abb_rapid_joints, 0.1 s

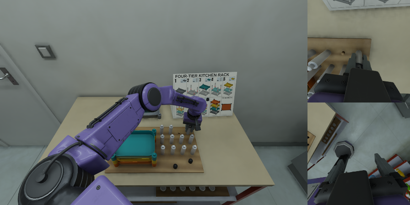R joints 165 -15 -52 100 52 -99 -23, 373 -454 475, 0 0 -100, 0 -100 0, 94. L joints 97 9 33 53 -25 -64 69, 627 176 52, 0 0 -100, 47 -88 0, 21. Torso joints 833. Base. Head 38 44. Camera 116 50 733, 57 44 -69, 61 -79 0
T_ROB_R: MoveAbsJ [164.8,-15.4,-51.8,100.3,52.0,-99.3,-22.7], vmax, fine, tool0;
T_ROB_R: g_MoveTo 94.0;
T_ROB_L: MoveAbsJ [96.9,8.7,32.5,52.6,-25.2,-63.5,69.3], vmax, fine, tool0;
T_ROB_L: g_MoveTo 20.7;
Set_torso [832.7];
Set_base [0.0,0.0,0.0];
Set_head [37.6,43.6];

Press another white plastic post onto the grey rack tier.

T_ROB_L: MoveAbsJ [97.5,8.8,32.6,53.1,-25.1,-63.7,69.5], vmax, fine, tool0;
T_ROB_L: g_MoveTo 0.0;
Set_base [-0.1,0.0,0.0];
Set_head [37.5,43.6];
